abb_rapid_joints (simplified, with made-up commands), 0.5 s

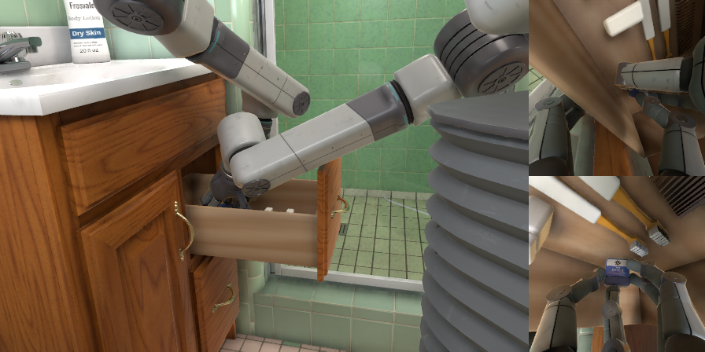R joints 69 -22 -88 34 5 -57 -8, 724 173 311, 61 -3 -79, -3 100 -6, 28, tips 0 -23 145, 12 21 146, -12 23 146. L joints 97 17 -110 72 65 -70 -2, 740 135 334, 13 23 -97, -37 91 17, 53, tips 0 35 146, 12 -35 146, -12 -35 146. Torso joints 41. Camera -92 411 671, 88 -35 -32, -38 -92 -4
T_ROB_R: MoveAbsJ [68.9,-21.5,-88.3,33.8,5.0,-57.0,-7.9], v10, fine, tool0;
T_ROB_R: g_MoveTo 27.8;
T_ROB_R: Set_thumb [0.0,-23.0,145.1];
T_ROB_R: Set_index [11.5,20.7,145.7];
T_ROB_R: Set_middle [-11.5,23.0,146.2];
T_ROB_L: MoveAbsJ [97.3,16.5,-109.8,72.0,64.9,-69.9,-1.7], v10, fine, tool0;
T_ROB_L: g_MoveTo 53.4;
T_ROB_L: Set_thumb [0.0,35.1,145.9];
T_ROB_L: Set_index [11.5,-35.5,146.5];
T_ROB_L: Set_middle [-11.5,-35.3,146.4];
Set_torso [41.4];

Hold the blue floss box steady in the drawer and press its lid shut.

T_ROB_R: MoveAbsJ [68.8,-21.4,-88.3,34.0,4.9,-57.2,-7.8], v10, fine, tool0;
T_ROB_R: g_MoveTo 12.8;
T_ROB_R: Set_thumb [0.0,-9.0,140.1];
T_ROB_R: Set_index [11.5,9.6,142.0];
T_ROB_R: Set_middle [-11.5,10.5,142.6];
T_ROB_L: MoveAbsJ [97.9,17.5,-109.0,73.1,64.9,-69.6,-2.2], v30, fine, tool0;
T_ROB_L: g_MoveTo 55.6;
T_ROB_L: Set_thumb [0.0,36.5,145.2];
T_ROB_L: Set_index [11.5,-35.7,146.5];
T_ROB_L: Set_middle [-11.5,-35.7,146.5];
